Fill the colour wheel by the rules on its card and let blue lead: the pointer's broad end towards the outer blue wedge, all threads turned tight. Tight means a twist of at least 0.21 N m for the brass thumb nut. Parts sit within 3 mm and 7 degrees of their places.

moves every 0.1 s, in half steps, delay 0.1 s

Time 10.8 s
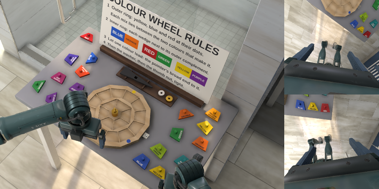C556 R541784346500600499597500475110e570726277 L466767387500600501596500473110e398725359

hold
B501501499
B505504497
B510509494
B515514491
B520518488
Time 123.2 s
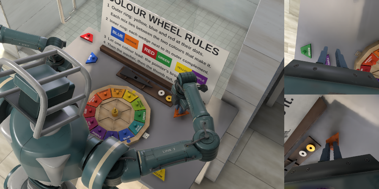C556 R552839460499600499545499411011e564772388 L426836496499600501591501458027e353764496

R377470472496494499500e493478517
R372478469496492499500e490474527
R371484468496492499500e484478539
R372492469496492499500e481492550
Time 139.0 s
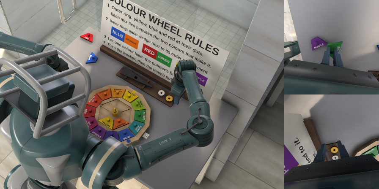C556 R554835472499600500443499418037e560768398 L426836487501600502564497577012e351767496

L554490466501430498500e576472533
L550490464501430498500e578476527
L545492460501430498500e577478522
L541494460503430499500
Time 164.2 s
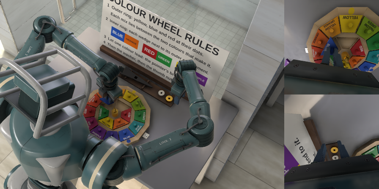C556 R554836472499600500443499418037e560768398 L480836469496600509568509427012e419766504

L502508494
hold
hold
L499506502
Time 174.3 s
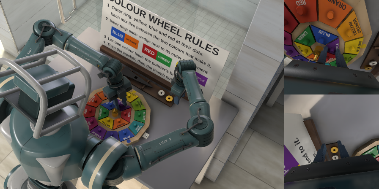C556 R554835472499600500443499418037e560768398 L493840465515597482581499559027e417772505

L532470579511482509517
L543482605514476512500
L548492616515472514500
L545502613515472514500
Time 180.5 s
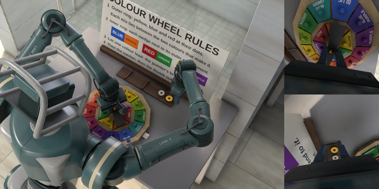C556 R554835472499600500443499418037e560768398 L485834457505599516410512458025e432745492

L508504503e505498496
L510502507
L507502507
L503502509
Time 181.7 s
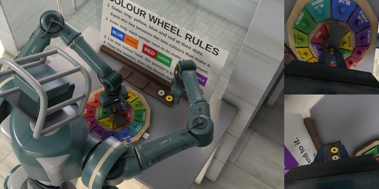C556 R554835472499600500443499418037e560768398 L486837458500600501410501457025e429751496

hold
L500500500500500500519
hold
hold
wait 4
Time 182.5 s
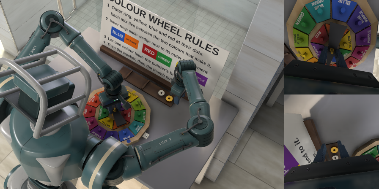C556 R554835472499600500443499418037e560768398 L486837458500600501410501456031e429751496

hold
R496500502 L497498501
R480498513 L490482508
R460496529 L477462521
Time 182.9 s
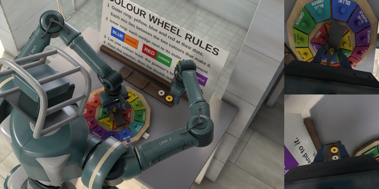C556 R554835472499600500443499418037e560768398 L485836458500600501410501456044e429751496

R436500546 L453452539
R420508555 L432452556
R432518546 L415456571
R456522531 L406462577
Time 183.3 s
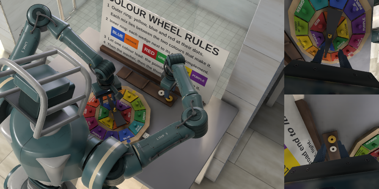C556 R542836480499600499443499418037e555768408 L476827465501600501410501456044e415746500

R478516515 L403466578
L403472578e367504499
L401476581
L403476582
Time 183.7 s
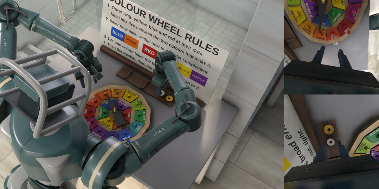C556 R536839485499600499443499418037e552770413 L456820482501600501410501456044e386746503

L401480581
L401484581
R500500500 L406488577
L418494570499500502500e433532468
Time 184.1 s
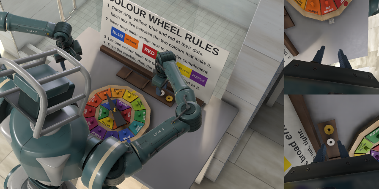C556 R536839484499600500443499418037e552770413 L435815499501600500410501456044e360753497

L441510550
L467522529
L487518513
hold
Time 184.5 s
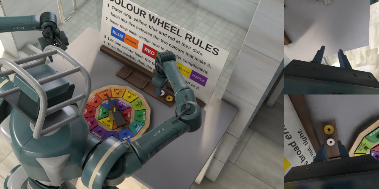C556 R536839485499600500443499418037e552770413 L422817510501600499410500457044e349760492

hold
hold
R501518503
R501532506
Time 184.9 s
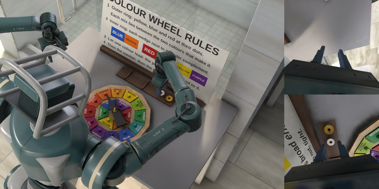C556 R536839485499600500443499418037e552770413 L422818510500600500410500457044e349760492

R502530504
R502518501
R500508500
hold
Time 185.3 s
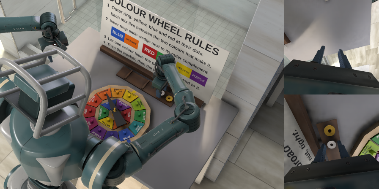C556 R536845485499600499443499418037e551773414 L422818510500600500410500456044e349760492

L500502500
R500500500500500500480
hold
hold
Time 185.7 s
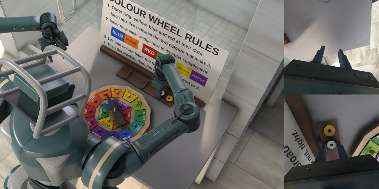C556 R536845485499600500443499418028e551773414 L422818510500600500410500457044e349760492

hold
hold
hold
R490480493
R475460484
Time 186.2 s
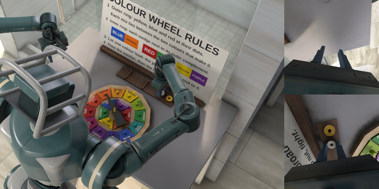C556 R536844485499600499443499418026e551773414 L422818510500600500410500456044e349760492

R448450470
R421452456e507458483
R403456443e504460486
R395464438e500468493
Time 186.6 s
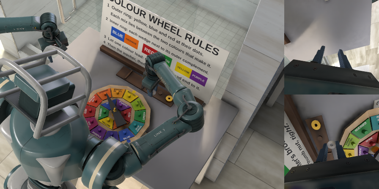C556 R523834478500600500443500418026e553766411 L422818510500600500410500456044e349760492

R390472437
R390478437
R394486440
R404494446
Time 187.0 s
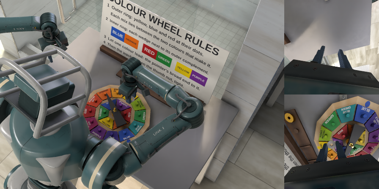C556 R500828464500600500443500418026e552760411 L422818510500600500410500456044e349760492

R425506458
R449514471
R474512485
hold
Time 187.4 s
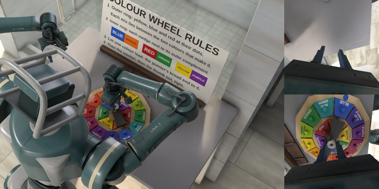C556 R486829456499600499443499418026e547759416 L422818510500600500410500456044e349760492

R500500500
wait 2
R502504501
R503508502
R502512504502500501500
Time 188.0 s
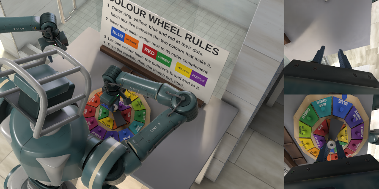C556 R485830456499600499443499418026e547760417 L422818510500600500410500456044e349760492

R501512503
R500512500
R500512500
R500514500
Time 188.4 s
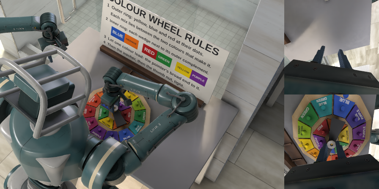C556 R486832456499600500443499418026e547761417 L422818510500600500410500456044e349760492

R500510500e496496502
R500508500e496496502
R500508500
R500508500
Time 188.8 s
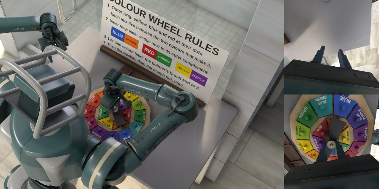C556 R485834456499600500443499418026e547761417 L422818510500600500410500456044e349760492

hold
hold
hold
hold
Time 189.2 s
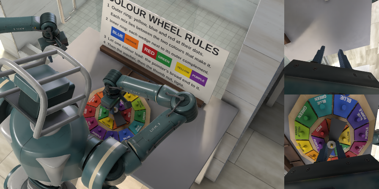C556 R485835456499600500443499418026e547762417 L422818510500600500410500456044e349760492

R500500500500500500511
hold
hold
hold
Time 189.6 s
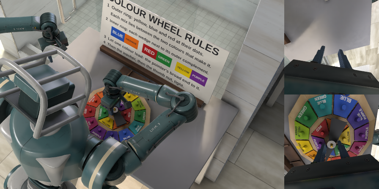C556 R485835456499600500443499418037e547762417 L422818510500600500410500456044e349760492

R502490501
R504470501500498500500
R523460508500486500500
R558468521500466500500
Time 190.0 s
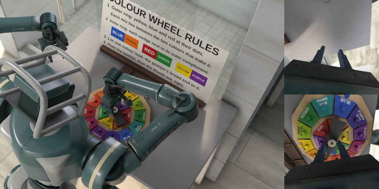C556 R486831457499600500445499417037e547761416 L422818510500600500410500456044e349760492

R587486531498448499503
R600498537500440500500
R605506538500436500500
R608510540501434498500
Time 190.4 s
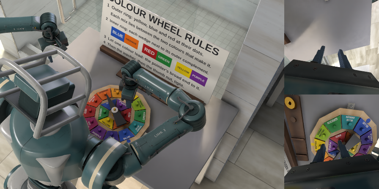C556 R505829463498600500480499402040e553761409 L422818510500600500410500456044e349760492

R608516540501434498500
R608520540501434498500
R602522538500436500500
R597526535500440500500e501516503
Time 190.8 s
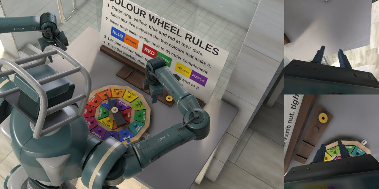C556 R528833472499600500527500404040e557766404 L422818510500600500410500456044e349760492

R583530531501450498500
R558532521501464498500
R533528512500478500500
R513514506500490500500
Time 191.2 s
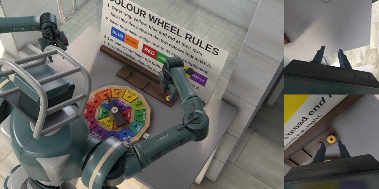C556 R543839477498600499556500417040e557771405 L422818510500600500410500456044e349760492

hold
R497500501
R498500499501500498500
hold
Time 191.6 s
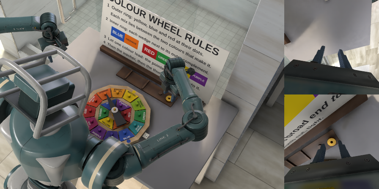C556 R544840478498600500558501419040e557772405 L422818510500600500410500456044e349760492

hold
R500520500
R502538501
R500536500
